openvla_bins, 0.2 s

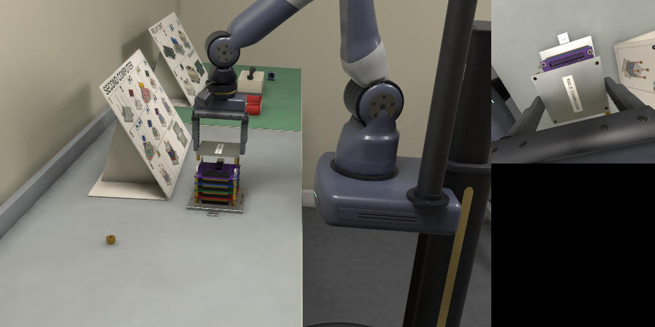R -59 -38 1328, -4 92 38, -100 -7 6, 95. Base. Camera 605, 4 -92 -38

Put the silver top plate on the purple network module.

128 129 128 128 129 128 203 128 128 128
